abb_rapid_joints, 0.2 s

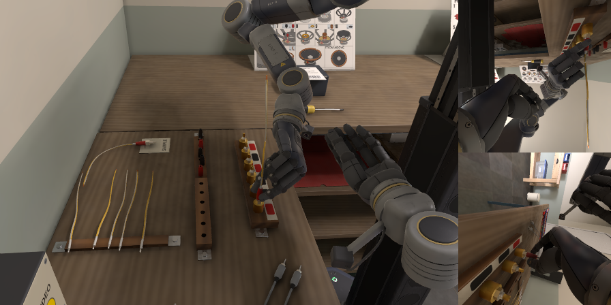R joints 41 62 -134 121 -20 -34 10, 314 51 65, 73 30 -61, -38 93 0, 2, tips 15 34 125, 16 58 127, 7 44 66, -10 42 58, -21 41 53. L joints -41 -52 39 121 120 -84 114, 207 80 196, 34 -82 46, 48 57 66, 0, tips 15 -41 123, 22 -51 126, 4 -50 125, -12 -51 122, -27 -53 109. Torso joints 632. Base. Camera 466 542 493, -14 -82 -56, -99 15 3
T_ROB_R: MoveAbsJ [40.5,62.0,-134.4,121.4,-20.3,-33.8,10.3], vmax, fine, tool0;
T_ROB_R: g_MoveTo 1.8;
T_ROB_R: Set_thumb [14.8,34.4,124.9];
T_ROB_R: Set_index [15.7,58.4,126.5];
T_ROB_R: Set_middle [7.1,44.0,65.6];
T_ROB_R: Set_ring [-9.6,41.7,58.4];
T_ROB_R: Set_little [-21.4,40.5,52.9];
T_ROB_L: MoveAbsJ [-40.8,-52.1,39.0,121.0,120.2,-83.6,114.0], vmax, fine, tool0;
T_ROB_L: g_MoveTo 0.0;
T_ROB_L: Set_thumb [14.6,-41.3,123.5];
T_ROB_L: Set_index [21.5,-50.9,125.7];
T_ROB_L: Set_middle [4.5,-49.7,124.6];
T_ROB_L: Set_ring [-12.3,-51.1,121.7];
T_ROB_L: Set_little [-27.4,-52.9,109.4];
Set_torso [632.3];
Set_base [0.0,0.0,0.0];

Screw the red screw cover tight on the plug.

T_ROB_R: MoveAbsJ [39.6,72.7,-132.5,117.0,-18.3,-11.2,10.6], vmax, fine, tool0;
T_ROB_R: g_MoveTo 5.6;
T_ROB_R: Set_thumb [15.8,31.4,123.9];
T_ROB_R: Set_index [15.7,61.4,125.5];
T_ROB_R: Set_middle [7.2,43.9,65.1];
T_ROB_R: Set_ring [-9.6,42.7,57.4];
T_ROB_R: Set_little [-21.2,40.6,52.6];
T_ROB_L: Set_thumb [14.7,-43.6,122.9];
T_ROB_L: Set_index [20.7,-47.7,124.7];
T_ROB_L: Set_middle [4.5,-49.2,124.4];
T_ROB_L: Set_ring [-12.3,-51.3,121.7];
T_ROB_L: Set_little [-27.1,-53.0,109.3];
Set_base [0.1,0.0,0.0];
